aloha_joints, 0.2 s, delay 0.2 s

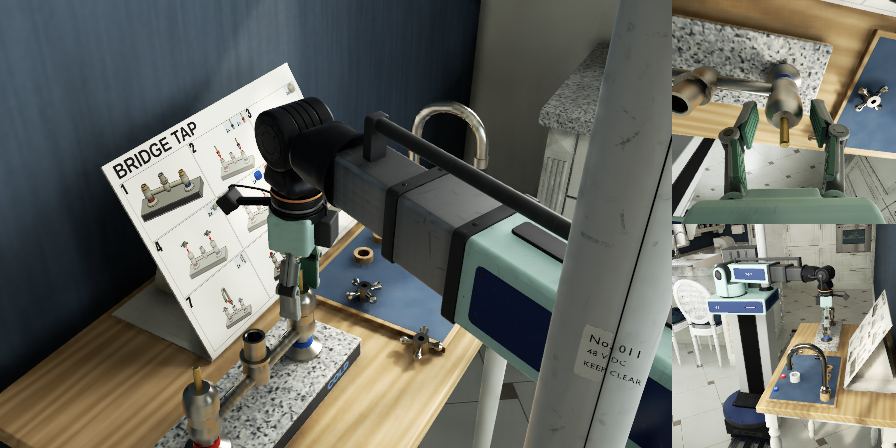R joints -69 92 68 68 0 -92 148, 260 559 126, 0 0 -100, 98 20 0, 56. Torso joints 692. Camera -357 144 724, 72 42 -55, 51 -86 0
[-1.212, 1.606, 0.068, 0.068, 0.000, -1.604, 2.581, 0.58, 0.692]

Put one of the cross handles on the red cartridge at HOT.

[-1.193, 1.740, 0.065, 0.065, -0.005, -1.707, 2.547, 0.58, 0.692]
